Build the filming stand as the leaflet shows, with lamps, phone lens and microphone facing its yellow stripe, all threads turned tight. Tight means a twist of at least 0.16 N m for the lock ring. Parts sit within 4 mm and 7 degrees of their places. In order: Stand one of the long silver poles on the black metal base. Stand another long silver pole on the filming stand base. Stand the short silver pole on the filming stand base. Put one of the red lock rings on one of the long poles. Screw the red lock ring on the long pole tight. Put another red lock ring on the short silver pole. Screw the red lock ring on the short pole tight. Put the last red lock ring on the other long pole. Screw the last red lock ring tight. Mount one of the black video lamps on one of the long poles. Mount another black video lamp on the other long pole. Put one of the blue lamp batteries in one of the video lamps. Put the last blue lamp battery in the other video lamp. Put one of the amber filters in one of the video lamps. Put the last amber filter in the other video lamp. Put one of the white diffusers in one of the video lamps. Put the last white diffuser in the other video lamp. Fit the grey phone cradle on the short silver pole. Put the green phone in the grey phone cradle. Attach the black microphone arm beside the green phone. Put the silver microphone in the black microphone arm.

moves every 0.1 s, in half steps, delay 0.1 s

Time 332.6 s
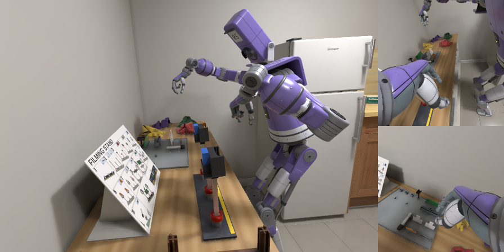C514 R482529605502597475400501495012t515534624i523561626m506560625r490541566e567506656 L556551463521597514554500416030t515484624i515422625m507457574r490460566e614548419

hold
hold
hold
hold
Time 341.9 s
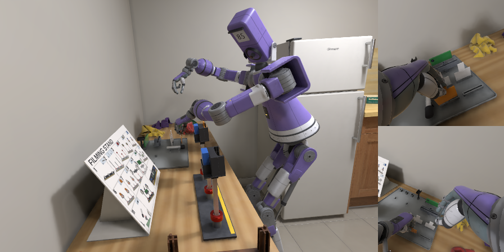C514 R482529605502597475400501495012t515534624i523561626m506560625r490541566e567506656 L481592580490596526600509503000t516460624i524446625m506447626r490460559e535547496

L502388501e479444499
L499374502r500499498e480434501
L500378500e481416500
L501384496e483416496
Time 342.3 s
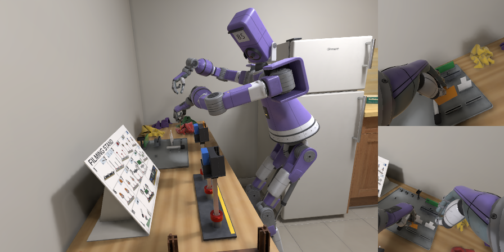C514 R482529605502597475400501495012t515534624i523561626m506560625r490541566e567506656 L481569580490596526599509504000t516460624i524446625m506447626r490459557e530535495

L500390488e490430493
L503406478e494450487
L505410467e496452476
L509428453
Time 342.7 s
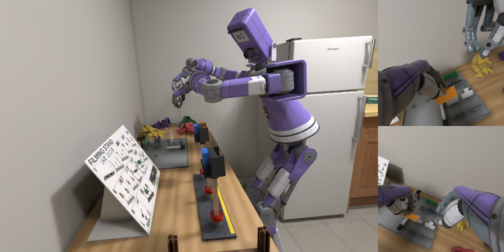C514 R482529605502597475400500495012t515534624i523561626m506560625r490541566e567506656 L481546578490596526599510503000t516460624i524446625m506447626r490458556e528519494

L511434443
L512446431499502497500
L514456421
L516466406e514490413
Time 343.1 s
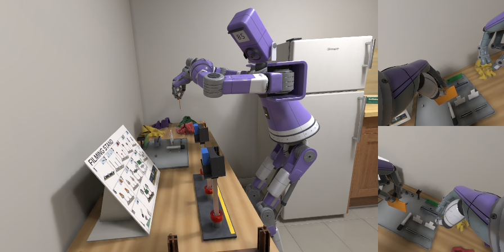C514 R482529605502597475400500495012t515534624i523561626m506560625r490541566e567506656 L484532566491596526600509503000t516460624i524446625m506447626r490458556e528513484

L518478395
L520488382
L522498376499502497500
L522502376e551516390
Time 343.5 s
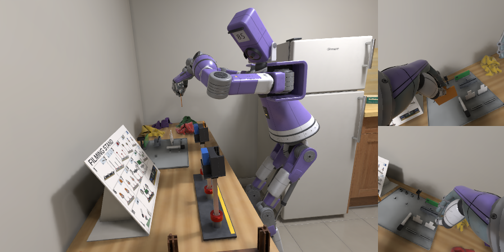C514 R482529605502597475400500495012t515534624i523561626m506560625r490541566e567506656 L487526544491596526600509503000t516460624i524446625m506447626r490458556e532513464

L522504376499502497500e560514394
L523504374e571514396
L523504377499500497500e574520409
L522504378499500497500
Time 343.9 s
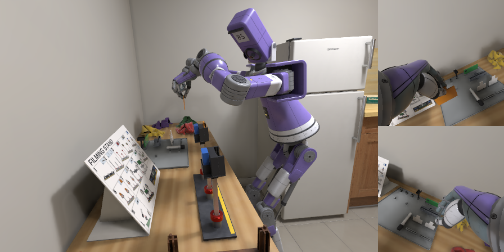C514 R482529605502597475400501495012t515534624i523561626m506560625r490541566e567506656 L492527517492596526600508501000t516460624i524446625m506447626r490458556e544517441

L522504376499502497500
L522502376499502497500
L523502374
L522502378499500497500
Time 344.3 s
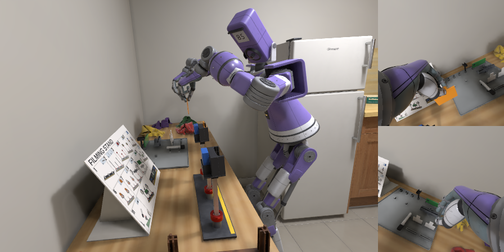C514 R482529605502597475400500495012t515534624i523561626m506560625r490541566e567506656 L497528491493596526600507500000t516460624i524446625m506447626r490458556e563520424

L522504376
L522504376499502497500
L522504378
L523502374
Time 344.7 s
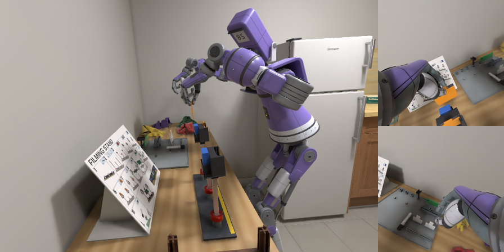C514 R482529605502597475400500495012t515534624i523561626m506560625r490541566e567506656 L502528465495596526600505500000t516460624i524446625m506447626r490458556e584518415

L523502377t501488496i498506497r500499500
L523504377498500499500
L522504378
L522504376499500497500
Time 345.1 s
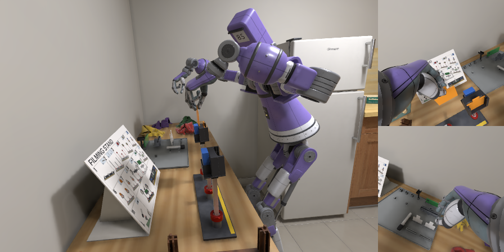C514 R482529605502597475400500495012t515534624i523561626m506560625r490541566e567506656 L507529439496596526600505499000t515460624i523446625m506447626r490457556e600514412

L523502374
L522504378498502499500
L523504377
L521504380
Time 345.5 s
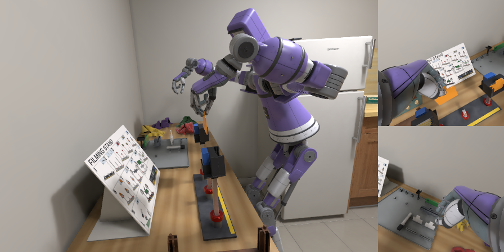C514 R482529605502597475400500495012t515534624i523561626m506560625r490541566e567506656 L511529412497596526600504499000t515460624i523446625m506447626r490457556e604512412

L519506386499500497500e454512501
L514522421e463508502
L506532458e487502498
L502526487497500498500
